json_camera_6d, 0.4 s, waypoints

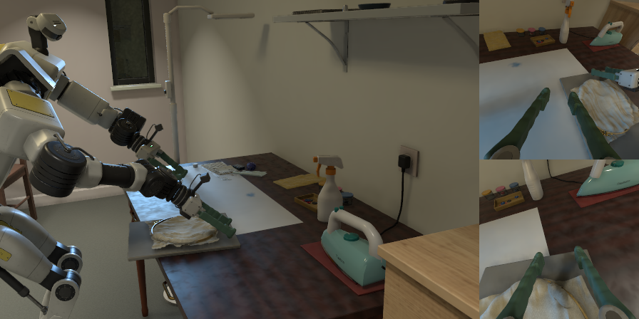R -37 207 1489, 78 56 29, 17 26 -95, 66. L -209 54 1692, 80 60 -1, -21 27 -94, 40. Camera 1379, -3 -96 -27
{"right": {"position": [-0.037, 0.207, 1.489], "rotation": [0.606, -0.788, -0.109, 0.168, 0.261, -0.951], "gripper": 0.066}, "left": {"position": [-0.209, 0.054, 1.692], "rotation": [0.561, -0.754, -0.341, -0.212, 0.267, -0.940], "gripper": 0.040}}

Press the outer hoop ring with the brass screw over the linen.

{"right": {"position": [-0.032, 0.224, 1.485], "rotation": [0.605, -0.789, -0.108, 0.168, 0.259, -0.951], "gripper": 0.066}, "left": {"position": [-0.209, 0.055, 1.692], "rotation": [0.561, -0.755, -0.340, -0.213, 0.266, -0.940], "gripper": 0.040}}
